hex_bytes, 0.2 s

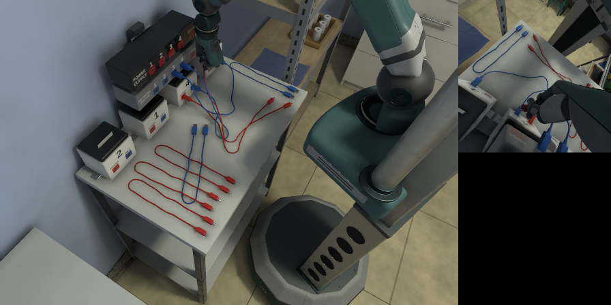R -56 684 810, -50 78 37, 62 62 -47, 0, tips 35 65 110, 21 45 119, 5 40 64. Base. Camera 841, 4 82 56, 100 -5 0

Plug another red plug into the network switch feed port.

8948F87E680582282BFFF800800800800800800800800800800800800
